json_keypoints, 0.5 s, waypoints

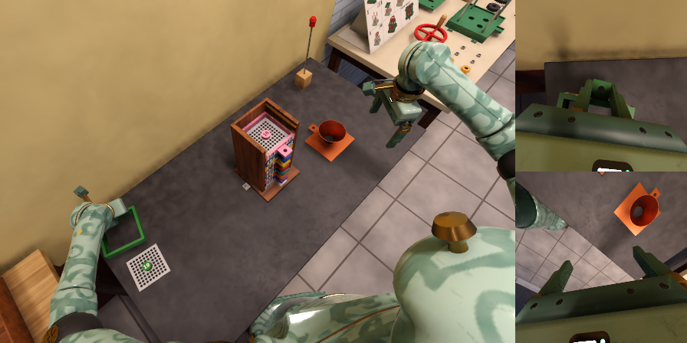R 535 -232 299, -1 1 -100, 100 1 -1, 110. L 511 595 61, 46 19 -87, 35 -94 -2, 31. Base. Camera 136 169 895, 47 -6 -88, -16 -99 -1
{"right": {"points": [535.6, -232.8, 419.4, 469.8, -232.7, 299.8, 599.8, -231.2, 298.9]}, "left": {"points": [456.0, 572.5, 165.0, 519.9, 571.5, 60.3, 502.3, 619.4, 61.5]}, "base": [0.0, 0.0, 0.000]}

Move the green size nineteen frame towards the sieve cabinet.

{"right": {"points": [535.7, -232.9, 419.1, 470.0, -232.9, 299.5, 600.0, -231.4, 298.7]}, "left": {"points": [427.5, 545.7, 167.9, 476.1, 511.9, 62.0, 488.0, 546.1, 62.7]}, "base": [0.1, 0.1, 0.000]}
